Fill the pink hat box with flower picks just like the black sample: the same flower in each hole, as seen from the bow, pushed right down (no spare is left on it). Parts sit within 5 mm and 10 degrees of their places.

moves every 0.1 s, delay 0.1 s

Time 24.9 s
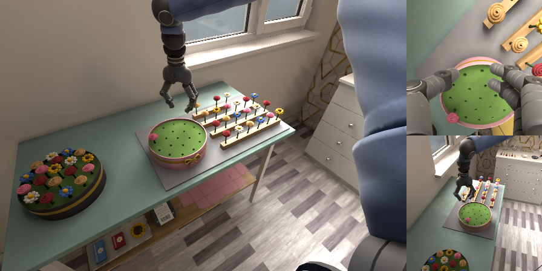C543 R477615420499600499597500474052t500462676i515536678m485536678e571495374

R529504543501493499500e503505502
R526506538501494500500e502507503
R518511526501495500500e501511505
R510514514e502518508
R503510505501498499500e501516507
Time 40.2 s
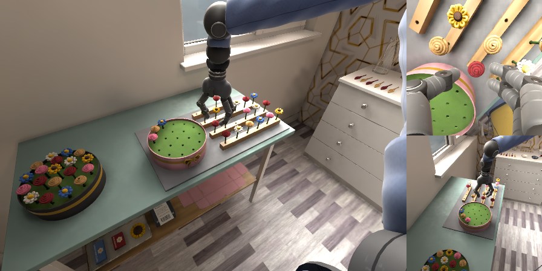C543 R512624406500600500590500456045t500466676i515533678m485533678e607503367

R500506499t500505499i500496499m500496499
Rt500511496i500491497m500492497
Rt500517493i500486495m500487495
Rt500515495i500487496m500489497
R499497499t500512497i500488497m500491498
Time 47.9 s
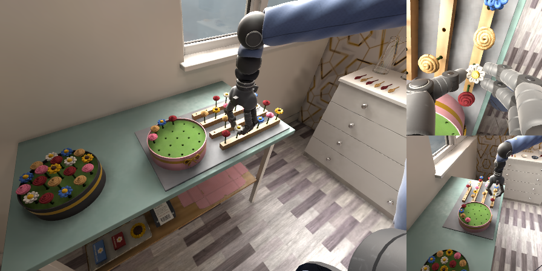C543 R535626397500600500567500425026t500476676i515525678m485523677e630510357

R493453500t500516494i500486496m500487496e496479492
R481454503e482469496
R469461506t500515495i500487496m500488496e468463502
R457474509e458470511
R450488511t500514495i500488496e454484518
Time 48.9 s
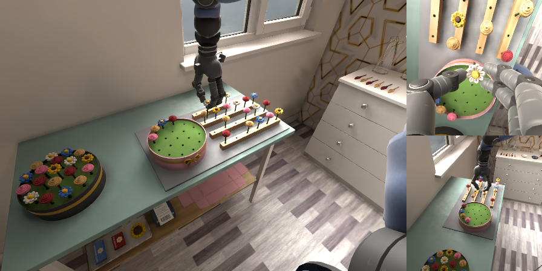C543 R501602406501600500567499425026t500476676i515525678m485523677e597488364

R452500511e456503514
R462502508
R475505504
R489503501
R498501499
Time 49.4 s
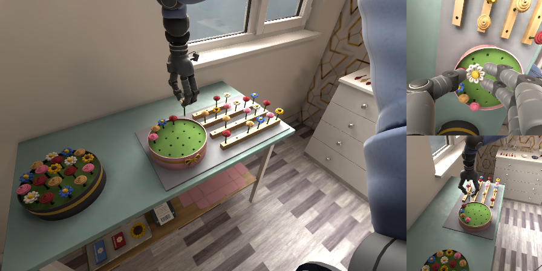C543 R479603411500600499567499425026t500476676i515525678m485523677e577489370

R500499498
hold
R499500499
R499509499
R500517499
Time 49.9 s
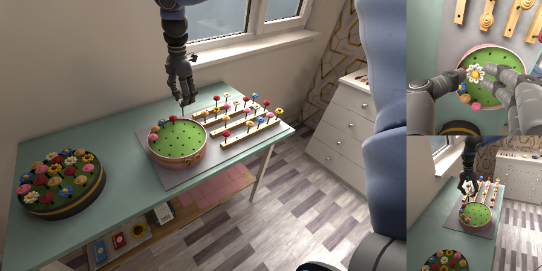C543 R479604411500600500567500425026t500476676i515525678m485523677e576489370

R501520499
R500518498
R499516498
R499514499
R499517499e497509505
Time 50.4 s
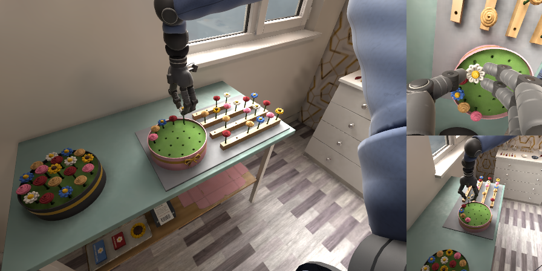C543 R479614411500600500567500425026t500476676i515525678m485523677e576495373

R498521499
R497520499
R498517499
R499510499
hold
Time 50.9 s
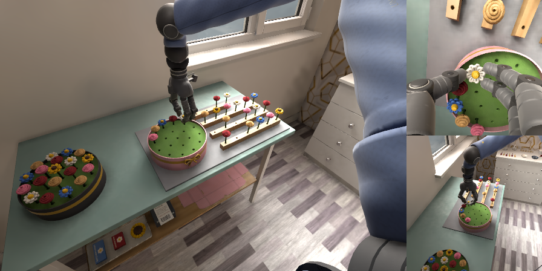C543 R478624411500600500567500425026t500476676i515525677m485523677e574500376

hold
Rt500516494i500487496
Rt500512496i500490498m500491498
Rt500504499i500497499m500497499
R499499499t500499500i500501500m500501500
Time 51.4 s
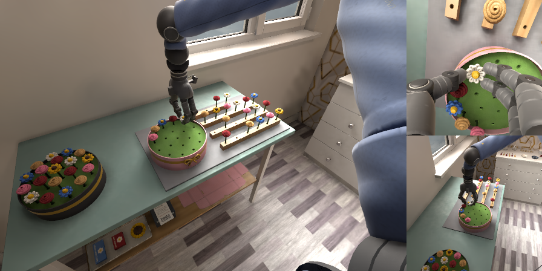C543 R478625411500600500567500425026t500476676i515525677m485523677e574500376

Rt500498500i500502500m500502500
R499497499t500497500i500503500m500503500
R499487498t500496500i500504500m500504500
R502476500500501500500t500490500i500511500m500512500
R513472506500504500500t500491500i500508500m500510500
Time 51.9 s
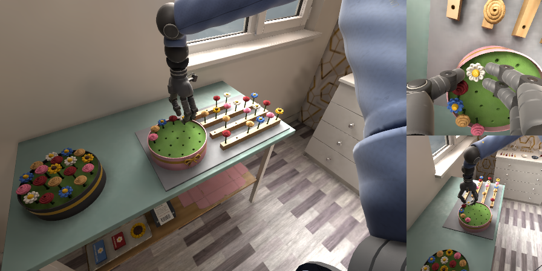C543 R478622411500600500566500425034t500471676i515529677m485527677e575499375

R527476514500507500500t500493500e521492492
R538487522500510500500e527498493
R544497525500513500500i500501501e529506496
R547501526500514499500e530510497
R547501526500514499500m500501501e528510496
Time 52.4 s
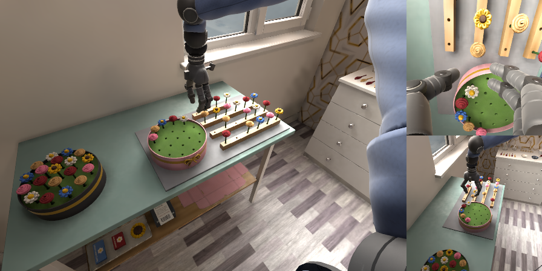C543 R499615423499600500550500414051t500463676i515537678m485536678e590498371

R546501526500514499500e526510496
R547501526501515499500e525510496
R544503524501514499500e522511497
R540507522501512500500e518512498
R527512515500510500500
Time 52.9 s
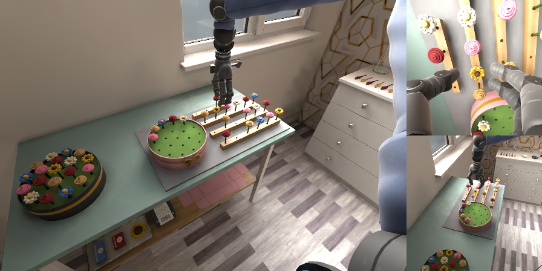C543 R521617436500600500529500404052t500463676i515537678m485537678e601501369

R515514508500507499500
R505509502501504499500
R501502500
hold
hold
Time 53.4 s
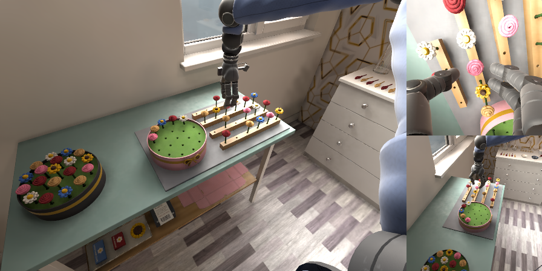C543 R527622439500600500520500402052t500463676i515537678m485537678e605505369

R500509498t500503501i500495500m500495500
R500518498t500511501i500487500m500487500
R501516499
R500506499t500501500i500498500m500498500
R499500498t500507497i500494498m500494498
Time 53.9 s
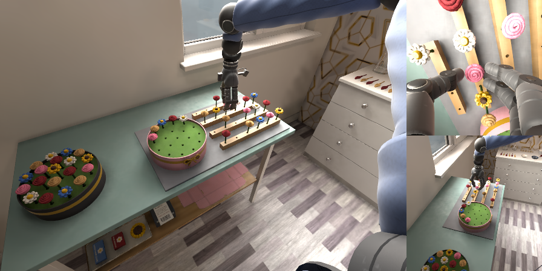C543 R527628439500600500520500402032t500472677i515526678m485526679e605508370

Rt500514496i500489497m500489497
Rt500522493i500483495m500483495
R499497499t500520493i500483495m500484495
R500486499
R499473499t500516494i500486496m500488496
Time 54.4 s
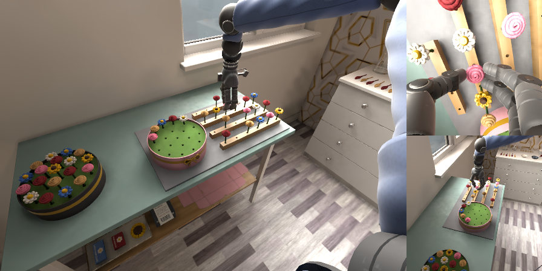C543 R527627439500600500520500402026t500476676i515524678m485523677e605508370

R497458497t500511497i500490498m500492498e497481493
R493449493t500510497i500491498e494475492
R483452484i500490497e491477493
R472463475t500512496
R463478468i500489496m500491497
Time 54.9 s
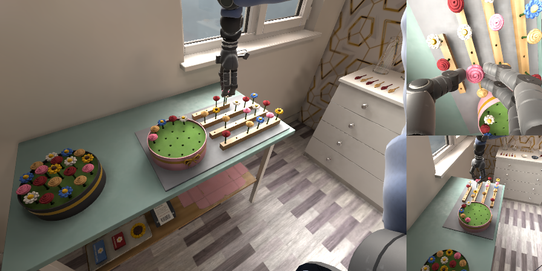C543 R522606435499600501520501402026t500475676i515524678m485523678e605498366

R459489464
R456497461i500490497e481495505
R456498461
R457498461e478494505
R460500465e475486501
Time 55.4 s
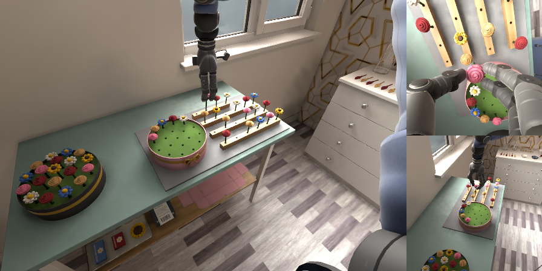C543 R501602416500600501520501402026t500475676i515524678m485523678e596492366

R469503473e478487500
R479505480e486497502
R490504490
hold
hold
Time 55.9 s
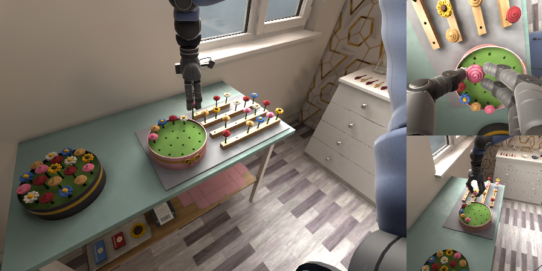C543 R489604406500600500520500402026t500475676i515524678m485523678e587487367

hold
hold
R499499498
R499499498
R499499498
hold
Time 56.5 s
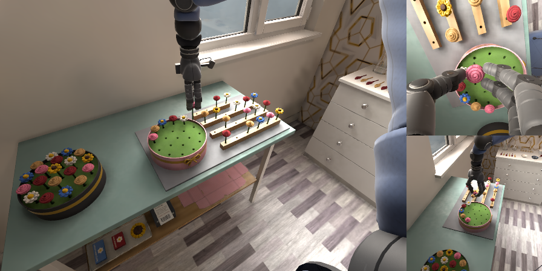C543 R489604405500600500520500402026t500475676i515524678m485523678e587488367

hold
R500508498
R501518499
R501521499
R500517499
R500515498
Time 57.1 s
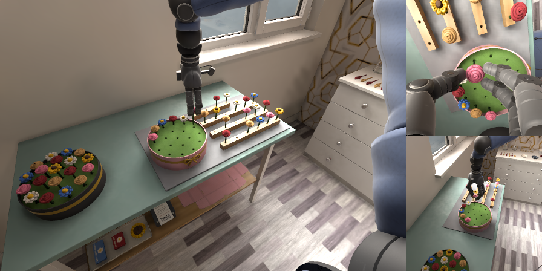C543 R489611405500600500520500402026t500475676i515524678m485523678e587491369

R500515498
R499517499e497510506
R498520499e496511507
R497521499e496513508
R498518500e498513507
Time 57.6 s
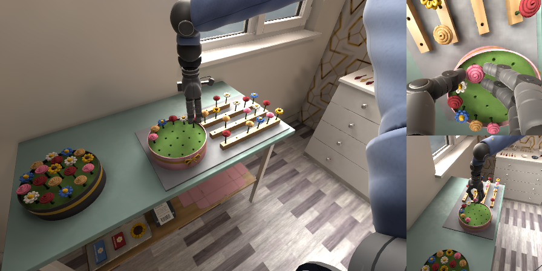C543 R489621405500600500520500402026t500475676i515524678m485523678e586496372

R499510499
hold
hold
hold
R499500499t500507498i500495499m500496499
R499499499t500499500i500499500m500499500
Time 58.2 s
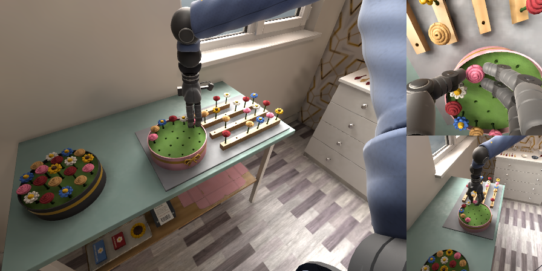C543 R489625406500600500520500402026t500475676i515524678m485523677e585499373

Rt500498500i500501500m500501500
R499497499t500497500i500503500m500503500
R499488499t500497500i500504500m500504500
R501477500500499500500t500492500i500509500m500509500
R511472507500496500500t500491500i500510500m500510500
R522475515500492500500e516489490
